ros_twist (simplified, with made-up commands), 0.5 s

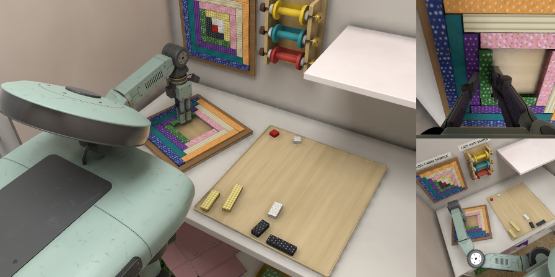R 749 300 41, 0 0 -100, -31 -95 0, 24. Base. Camera -198 -526 939, 62 47 -63, 56 -82 -6

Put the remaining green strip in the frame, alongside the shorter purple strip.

twist: {linear: {x: -0.001, y: 0.002, z: 0.000}, angular: {x: 0.00, y: 0.00, z: 0.00}}
gripper: {position: 0.035}
cmd_vel: {linear: {x: 0.000, y: 0.000}, angular: {z: 0.000}}
